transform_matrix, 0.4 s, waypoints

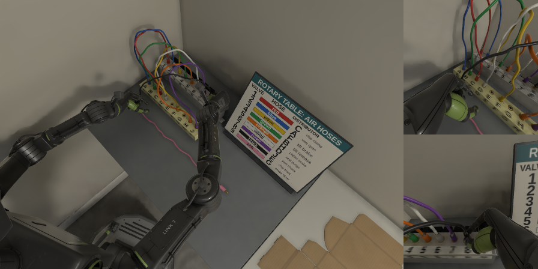R 779 -182 115, 40 51 -76, 78 -63 -1, 2, tips 16 35 124, 16 57 126, 7 45 63, -11 44 55, -23 42 50. L 631 59 100, 30 -67 -68, -83 -54 16, 13, tips 14 -27 125, 15 -68 126, 6 -43 74, -10 -41 66, -21 -39 59. Base. Camera 204 -361 1034, 39 15 -91, 38 -92 1
right matrix: 0.481 0.778 0.405 0.779 0.586 -0.629 0.511 -0.182 0.652 -0.008 -0.758 0.115; gripper: 0.002; thumb: 0.016 0.035 0.124; index: 0.016 0.057 0.126; middle: 0.007 0.045 0.063; ring: -0.011 0.044 0.055; little: -0.023 0.042 0.050
left matrix: 0.476 -0.827 0.299 0.631 -0.515 -0.538 -0.667 0.059 0.713 0.163 -0.682 0.100; gripper: 0.013; thumb: 0.014 -0.027 0.125; index: 0.015 -0.068 0.126; middle: 0.006 -0.043 0.074; ring: -0.010 -0.041 0.066; little: -0.021 -0.039 0.059
base: 0.000 0.000 0.000

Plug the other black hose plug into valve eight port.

right matrix: 0.483 0.778 0.403 0.777 0.586 -0.629 0.511 -0.182 0.651 -0.011 -0.759 0.105; gripper: 0.000; thumb: 0.020 0.066 0.110; index: 0.022 0.027 0.111; middle: 0.006 0.045 0.062; ring: -0.010 0.043 0.055; little: -0.022 0.041 0.050
left matrix: 0.476 -0.827 0.299 0.631 -0.516 -0.538 -0.667 0.059 0.712 0.164 -0.683 0.100; gripper: 0.014; thumb: 0.015 -0.027 0.125; index: 0.015 -0.067 0.126; middle: 0.006 -0.044 0.074
